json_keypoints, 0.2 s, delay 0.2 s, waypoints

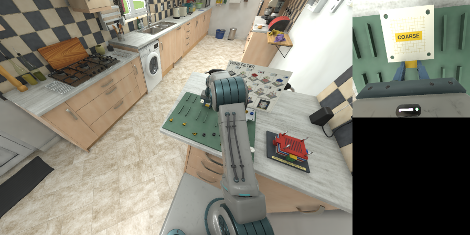R 667 240 65, 18 -1 -98, -2 -100 0, 31. Base. Camera -6 183 670, 59 27 -76, 42 -91 0
{"arm": {"points": [645.5, 240.6, 183.1, 667.5, 265.0, 64.9, 666.6, 214.3, 65.2]}, "base": [0.0, 0.0, 0.000]}

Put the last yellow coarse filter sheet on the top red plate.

{"arm": {"points": [616.8, 155.8, 207.0, 638.4, 172.5, 88.8, 637.8, 137.3, 89.0]}, "base": [0.0, 0.0, -0.001]}
